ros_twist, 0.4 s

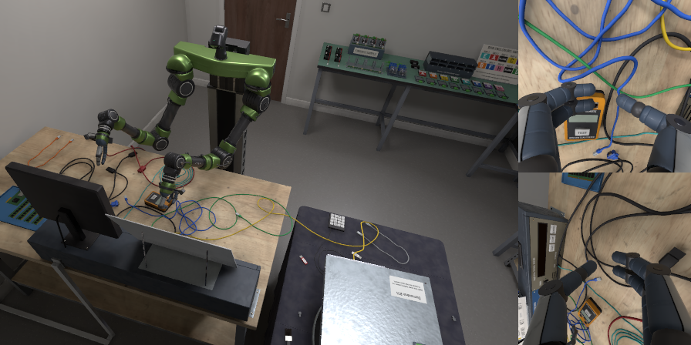R 603 -453 1009, 59 0 -81, -74 -41 -53, 22, tips 0 -20 145, 12 19 146, -12 19 147. L 697 -46 922, 14 -1 -99, 99 -10 14, 26, tips 0 24 129, 12 -20 131, -12 -20 131. Base. Camera 1512 505 2107, -70 -11 -70, -24 97 8

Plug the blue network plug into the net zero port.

right_twist: {linear: {x: 0.000, y: -0.001, z: 0.000}, angular: {x: 0.00, y: 0.00, z: 0.00}}
right_gripper: {position: 0.021}
right_thumb: {thumb_x: 0.000, thumb_y: 0.000, thumb_z: 0.000}
right_index: {index_x: 0.000, index_y: 0.000, index_z: 0.000}
right_middle: {middle_x: 0.000, middle_y: 0.000, middle_z: 0.000}
left_twist: {linear: {x: -0.001, y: -0.035, z: 0.074}, angular: {x: 0.00, y: 0.00, z: 0.00}}
left_gripper: {position: 0.024}
left_thumb: {thumb_x: 0.000, thumb_y: -0.001, thumb_z: -0.002}
left_index: {index_x: 0.000, index_y: 0.000, index_z: -0.001}
left_middle: {middle_x: 0.000, middle_y: 0.000, middle_z: -0.001}
cmd_vel: {linear: {x: 0.000, y: 0.000}, angular: {z: 0.000}}
